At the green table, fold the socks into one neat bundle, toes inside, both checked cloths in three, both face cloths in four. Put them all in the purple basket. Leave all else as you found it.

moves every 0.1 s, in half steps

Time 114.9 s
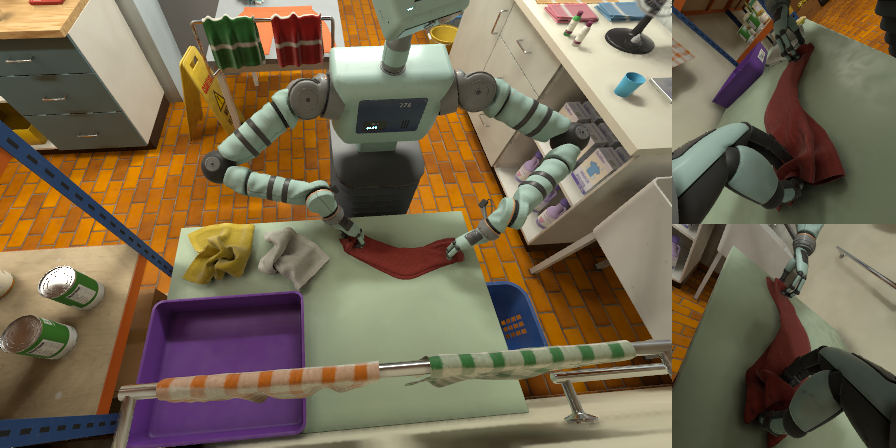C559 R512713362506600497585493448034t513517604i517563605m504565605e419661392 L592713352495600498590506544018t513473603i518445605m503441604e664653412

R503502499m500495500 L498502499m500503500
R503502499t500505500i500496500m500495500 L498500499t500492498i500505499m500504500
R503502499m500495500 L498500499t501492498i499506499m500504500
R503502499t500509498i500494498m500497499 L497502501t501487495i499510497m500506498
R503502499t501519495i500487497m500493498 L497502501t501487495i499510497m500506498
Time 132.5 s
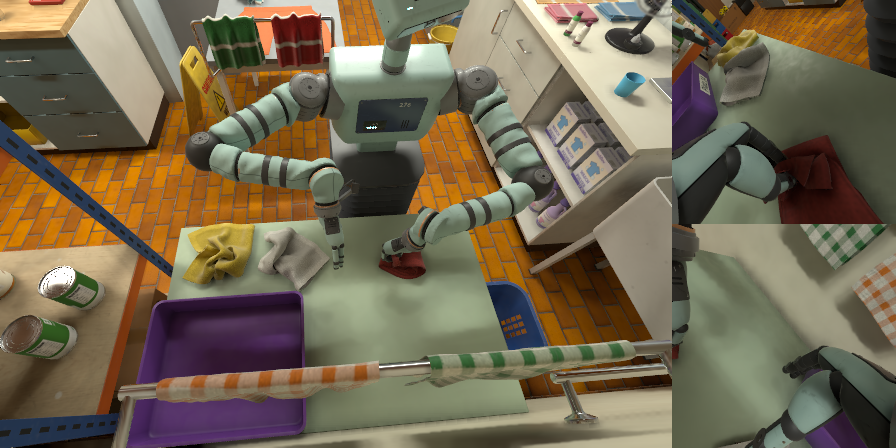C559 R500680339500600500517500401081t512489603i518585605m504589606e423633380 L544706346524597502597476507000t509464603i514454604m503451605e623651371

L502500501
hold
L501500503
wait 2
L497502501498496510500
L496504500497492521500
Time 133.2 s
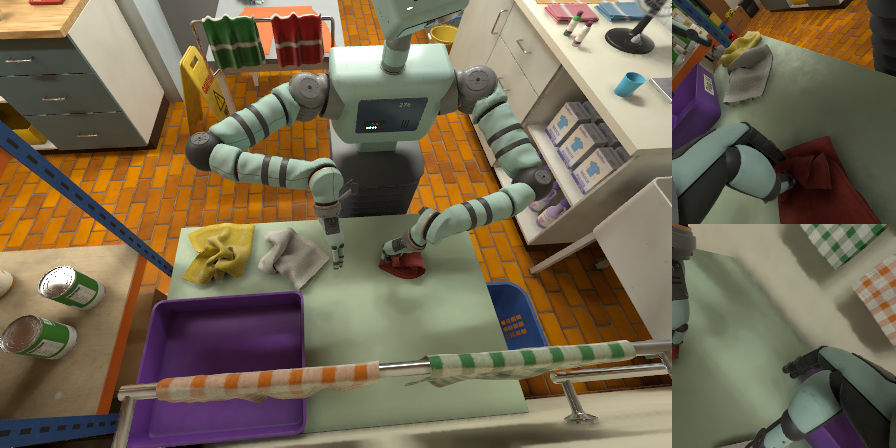C559 R499680339500600500517500401081t512489603i518585605m504589606e423633380 L543707345518598502598482510000t509464603i514454604m503451605e624652372

L497502501498494519500t506483493i502513495m501507497
L497500503499498513500t505497499i503504499m501502499
L495500502498500510500t504507501i503496500m500498500
L495498502498498510500t504507501i502496500m500499500
L497496501498498510500t503511501i501491500m500494500
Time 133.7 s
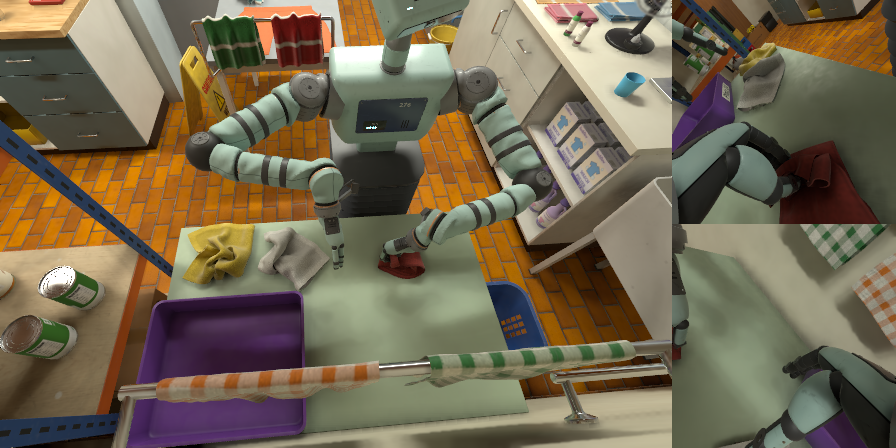C559 R499680339500600500517500401081t512489603i518585605m504589606e423633380 L542707345506600501599493512008t512471604i518450605m503450605e628657375

L499498502499498508500t502508501i500495501m500497500
L498498504499498508500t500508500i500493500m500494500
L497498503499500508500t500503500i500498500m500497500
L495498502500500511500t499505500i500495500m500494500
L495498502500498511500t499502500i500498500m500497500
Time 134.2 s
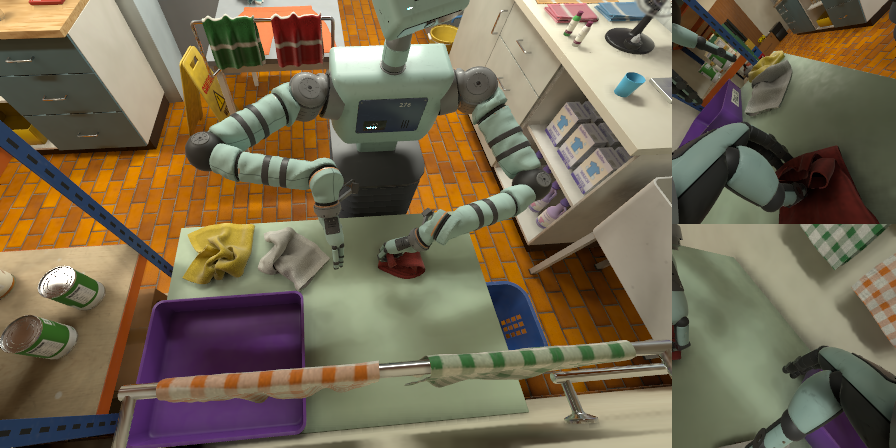C559 R500680339500600500517500401081t512489603i518585605m504589606e423633380 L540706346498600500599502513025t513480604i518442605m503442605e630660377

L497496503499498508500t500506500i500494500m500494500
L495498502499498508500t500502500i500498500m500498500
L488498501499498508500t500504500i500495500m500496500
L484498502i500498500
L478500501498498504500t500503500i500497500m500497500
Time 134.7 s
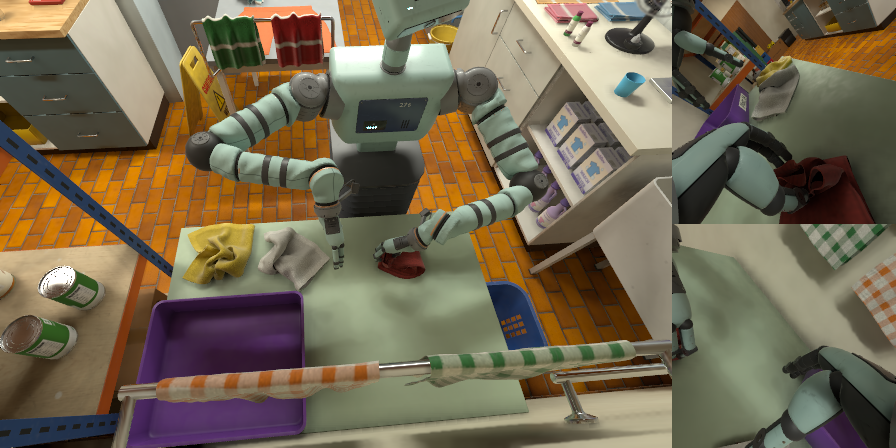C559 R500680339500600500517500401081t512489603i518585605m504589606e423633380 L537706345492600499598508515035t513484604i518437605m503437605e630663378

L473500501498498504500i500498500m500498500
L471498500500498504500t500502500
L471498500499498506500t500502500i500498500m500498500
L478498501498498505500
L484494502498496504500m500499500
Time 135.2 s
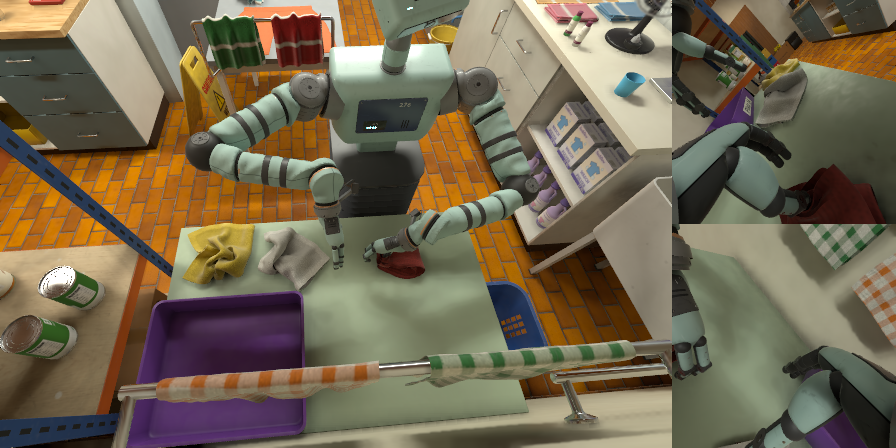C559 R500680339500600500517500401081t512489603i518585605m504589606e423633380 L530706345487599498598513517040t512487604i518435605m503434605e625666377

L490480502500492500500
L493466501501488494500
L496454500502488490500
L498446499501486492500
L510450498501480494500
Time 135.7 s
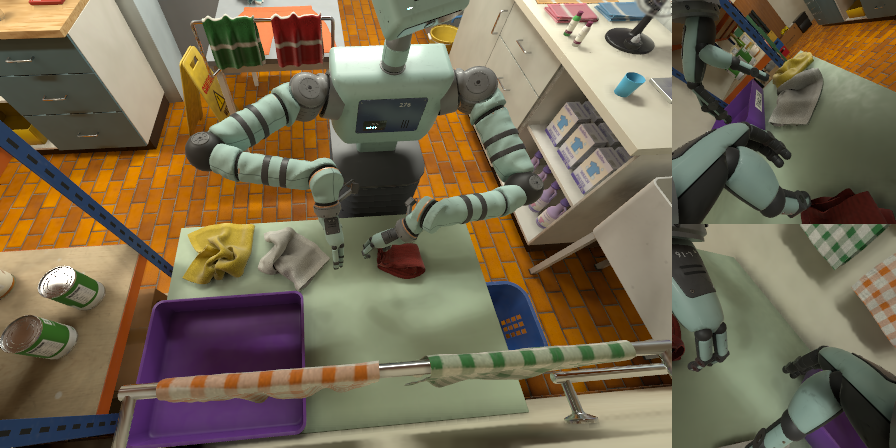C559 R499680339500600500517500401081t512489603i518585605m504589606e423633380 L529694345493600498595507529040t512487604i518434605m503434605e623659374

L522458499502478495500e512488499
L539460500502476495500e522506510
L555462498502474496500e529518519
L569466498502474496500e536520527
L574470500502474495500e537516530
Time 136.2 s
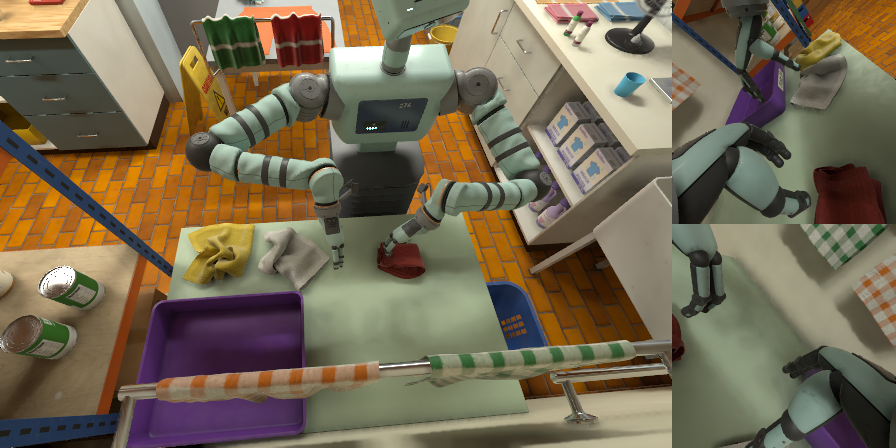C559 R500680339500600500517500401081t512489603i518585605m504589606e423633380 L543684344497600499585503552040t512487604i518434605m503434605e630661377

L573476497502476495500e535514529
L571482497502476495500e535514529
L569488498502476496500e534514528
L567490497501476498500e532512532
L565492496501478498500e532512532
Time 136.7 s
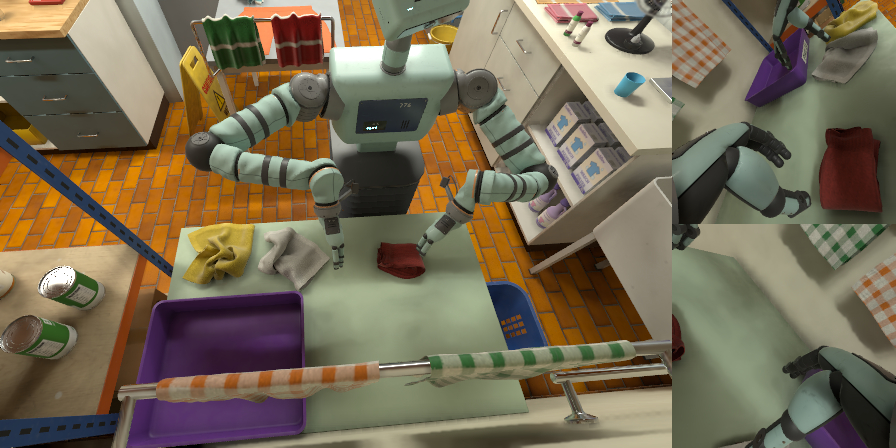C559 R500680339500600500517500401081t512489603i518585605m504589606e423633380 L563680342500600500571500571040t512487604i518434605m503434605e640665386

L567494497501478498500e531508533
R499500502 L568496495500478500500e533508534
L567494497500478500500e530506535
L570496496501478498500e528506534
L565498496499480497500e527502534
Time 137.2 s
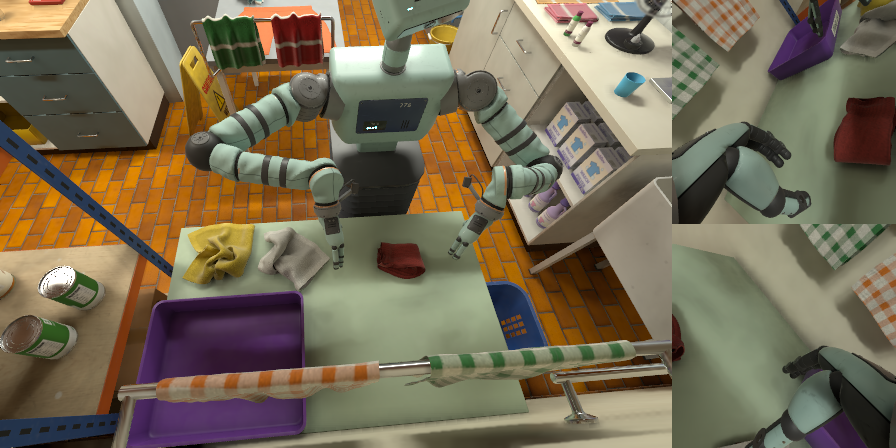C559 R500680339500600500517500401081t512489603i518585605m504589606e423633380 L582679340500600500554500584040t512487604i518434605m503434605e649667396

L539500500499488497500
L513498501500496500500
hold
hold
L499500502
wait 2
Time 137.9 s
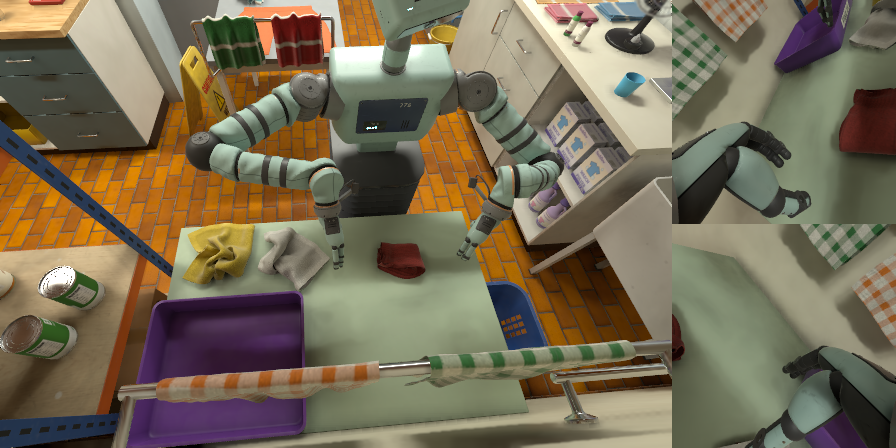C559 R500680339500600500517500401081t512489603i518585605m504589606e423633380 L585679340500600500551500586040t512487604i518434605m503434605e651667399

L497498503500504500500
L489496504499510502500
L484494506498516505500e503496499
L479492508498522510500e506490501
L471490511497528512500e504492502
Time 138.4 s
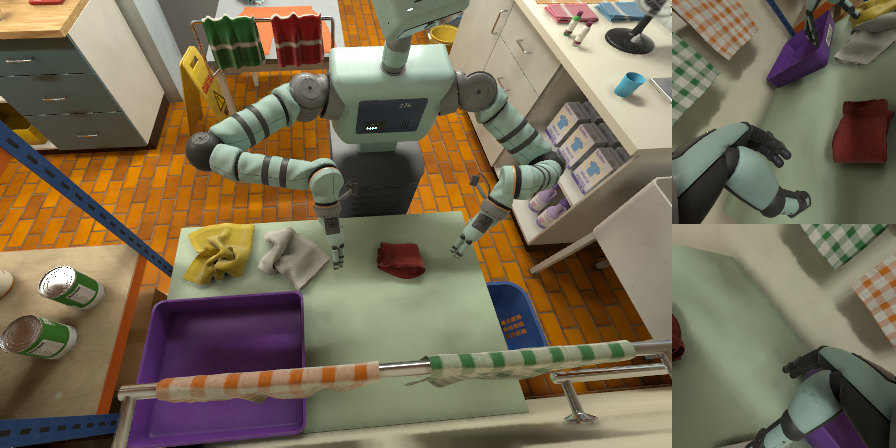C559 R500680339500600500517500401081t512489603i518585605m504589606e423633380 L581677341495600499563504577040t512487604i518434605m503434605e652666398

L466484513495534515500e504494502
L460478515492536523500e505492502
L455470517490538528500e507492503
L455458517489538535500e507490503
L454446515486534542500e507490503
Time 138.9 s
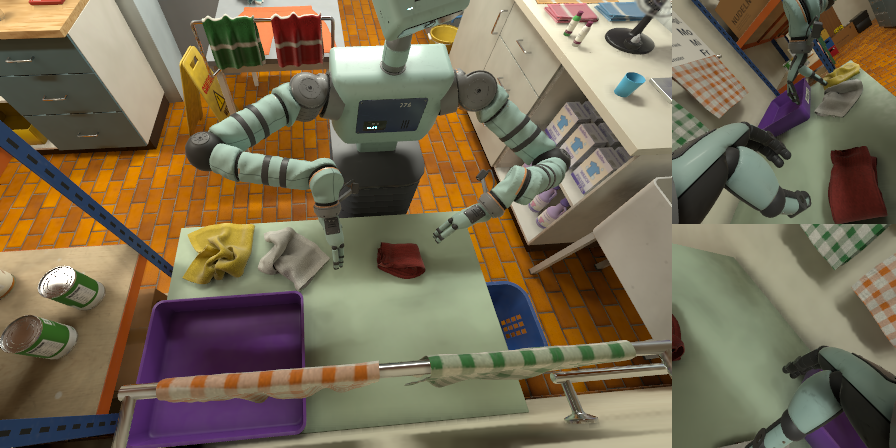C559 R500680339500600500517500401081t512489603i518585605m504589606e423633380 L568668345469595496582528550040t512487604i518434605m503434605e653663399

L455434513485530548500e507490503
L462422507485522554500e508490506
L471410496482512560500e510488507
L486402483483502563500e508488506
L501398468487490564500e508490506
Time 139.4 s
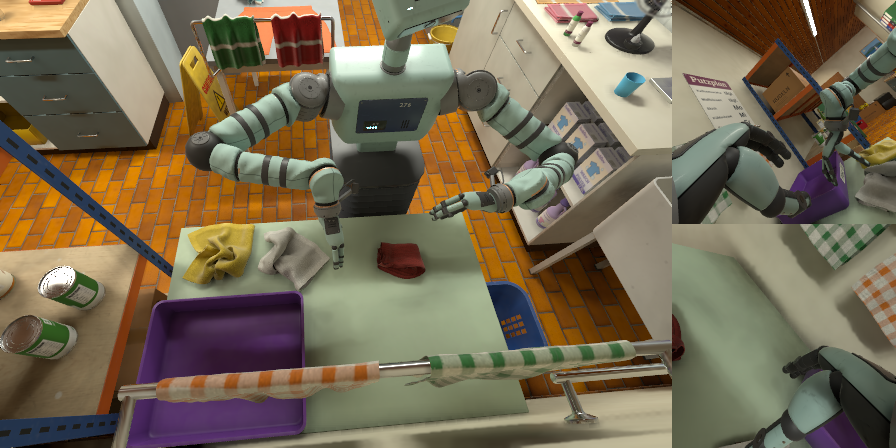C559 R500680339500600500517500401081t512489603i518585605m504589606e423633380 L559646345429570491564570532040t512487604i518434605m503434605e656659399

L517400451492476562500e508490506
L535410435496464557500e508490506
L554424423503454552500e508490506
L567444418513450545500e508490506
L574468417523448537500e507490505
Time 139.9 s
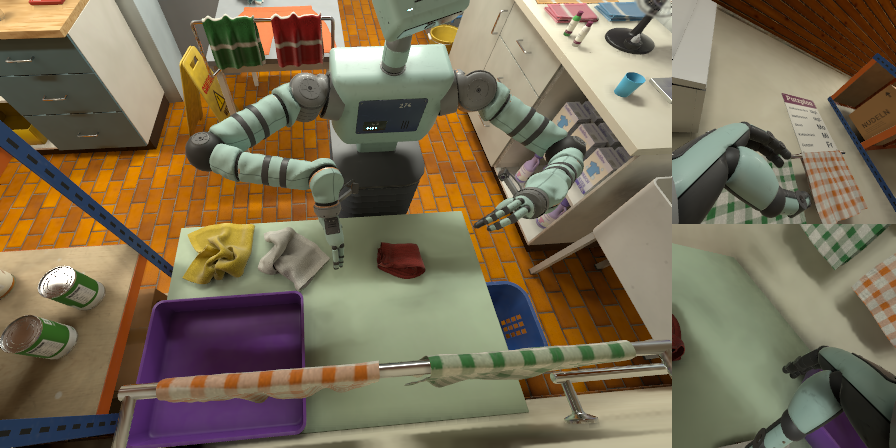C559 R500680339500600500517500401081t512489603i518585605m504589606e423633380 L572622322413527458504588547040t512487604i518434605m503434605e658654401

L576494422534448528500e506490507
L576514433540452522500e506490507
L570534446546458514500e507490505
L562550460549464508500e507488505
L551562474551470503500e507488505
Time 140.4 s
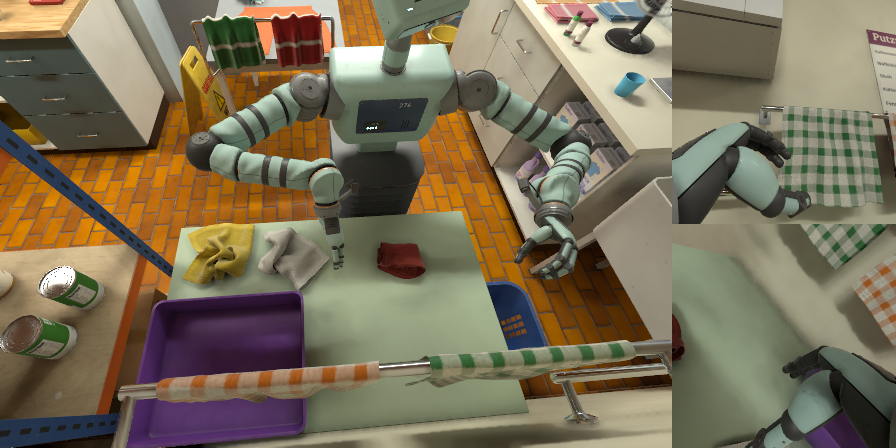C559 R500680339500600500517500401081t512489603i518585605m504589606e423633380 L591630306429537440469560573040t512487604i518434605m503434605e660651403

L542566490553476499500e505486504
L531568505552484497500e505486504
L522564514551492494500e505486504
L516560523547496492500e504488502
L512552527541500492500e504488502
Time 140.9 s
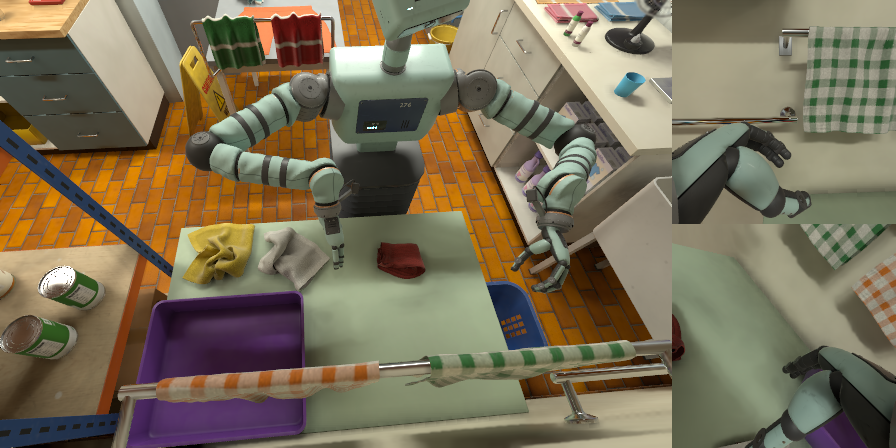C559 R500680339500600500517500401081t512489603i518585605m504589606e423633380 L599649308437565457462523590040t512487604i518434605m503434605e662648404

L507544529536504492500e502492501
L502534529531504494500e502490501
L500526529526504496500e502492501
L501518522519506497500e502494501
L502512516512504497500e500496500
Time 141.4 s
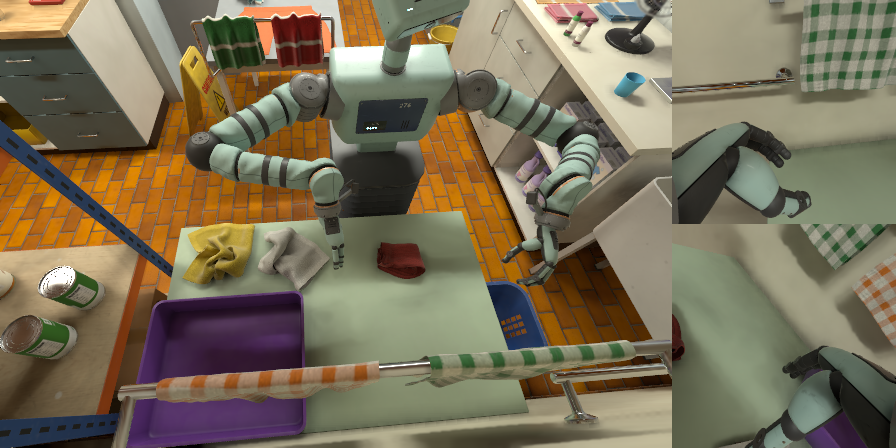C559 R500680339500600500517500401081t512489603i518585605m504589606e423633380 L600658315439576476466502594040t512487604i518434605m503434605e663646405

L500506511508502497500
hold
hold
R505500502500502500500
R540502509
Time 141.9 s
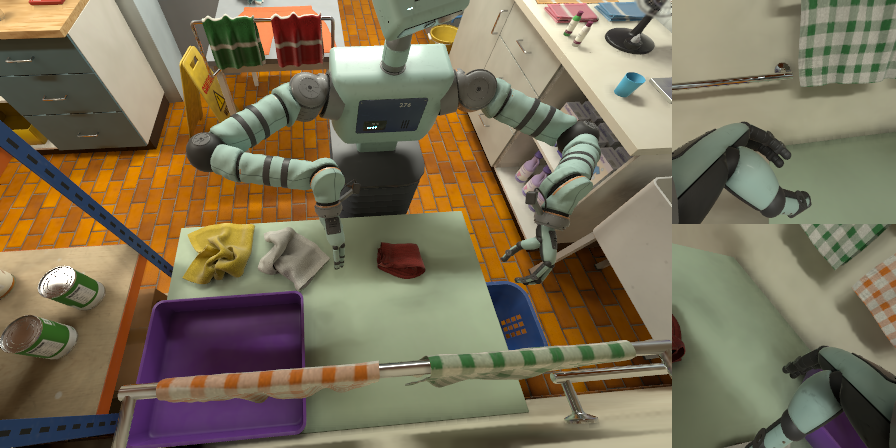C559 R501680339500600500516500401081t512489603i518585605m504589606e423633379 L600659316440577479467500594040t512487604i518434605m503434605e662645405

R574504515498504499500
R585508516497504501500 L502500501
R583512515497504501500
R576514516496504498500
R570518516496504498500
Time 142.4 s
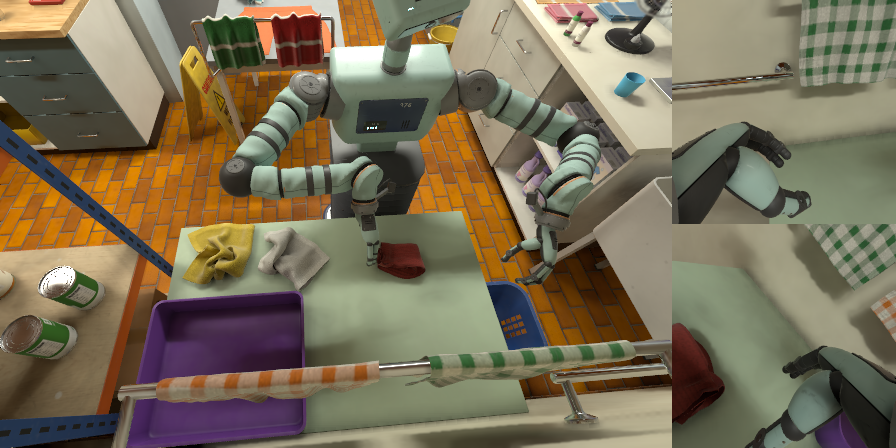C559 R523683343500600498512498401081t512489603i518585605m504589606e444637364 L600659316440577479467500594040t512487604i518434605m503434605e662645405

R564522513
R561526512498504499500
R554528511496504498500
R550528511496504498500
R542530510
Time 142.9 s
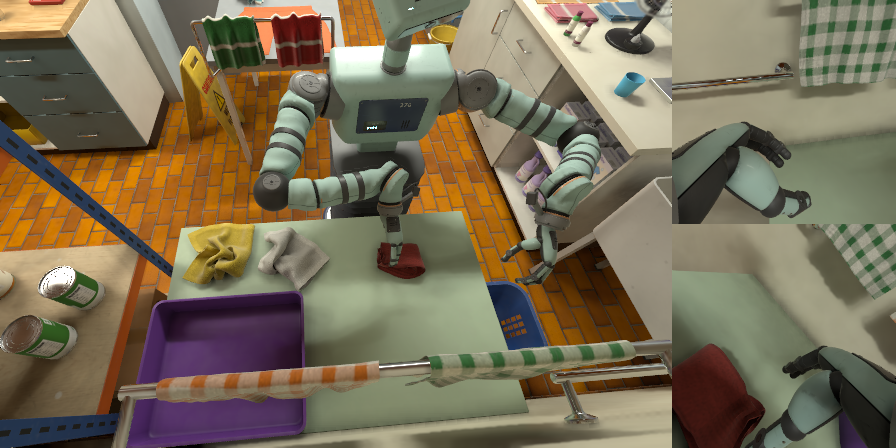C559 R539691345500600496508496400081t512489603i518585605m504589606e463641357 L600659316440577479467500594040t512487604i518434605m503434605e662645405

R538536508498502499500
R534548508498502499500
R530558507
R524560504
R517558505
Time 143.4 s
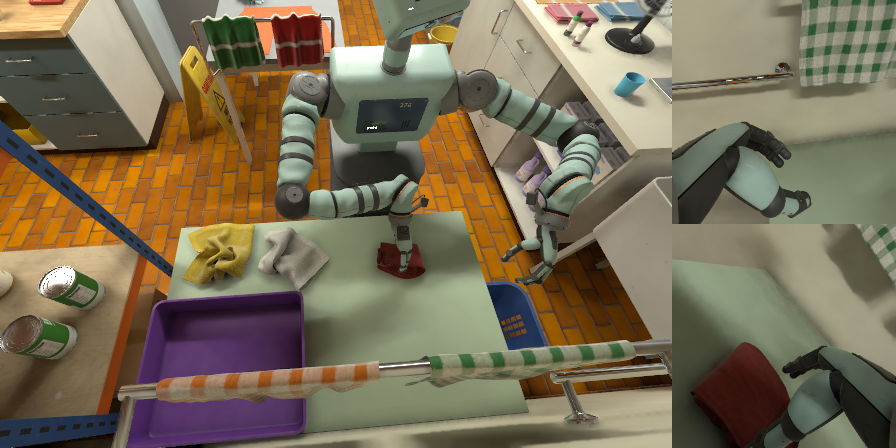C559 R548704346500600495507495400081t512489603i518585605m504589606e473652357 L600659316440577479467500594040t512487604i518434605m503434605e662645405

R508546506
R501532503
R497520501
R497514501
hold
